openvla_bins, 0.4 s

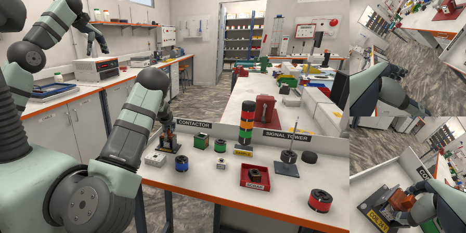R -32 92 948, 1 92 39, 32 -38 87, 35, tips 12 16 104, 20 64 105, 5 63 105, -9 36 47. L -322 -270 820, 3 92 38, -43 36 -83, 81, tips 13 10 103, 18 -89 104, 3 -89 105, -11 -90 102. Base. Camera 521, -3 -92 -39

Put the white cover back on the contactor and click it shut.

124 99 111 128 128 128 179 128 119 128 128 137 128 128 138 128 129 126 132 128 128 128 128 128 128 255 128 128 128 128 128 128 128 128 128 128 128 128 128 128 128
